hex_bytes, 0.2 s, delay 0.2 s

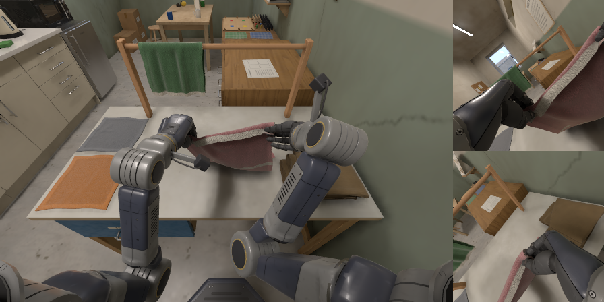R 126 342 389, -64 50 58, 77 41 49, 0, tips 15 42 124, 22 53 126, 3 49 126, -12 47 122, -28 49 109. L -104 370 386, 9 85 52, -14 53 -84, 0, tips 14 -37 124, 22 -50 126, 3 -51 126, -12 -47 121, -28 -49 109. Base. Head 0 48. Camera 1444, 0 74 67, 100 0 0

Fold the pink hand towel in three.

8E977A76E800800800FFF8008008008008008008008008008008008008008008007FF7606F9800800800FF3800800800800800800800800800800800800800800800800800800800800
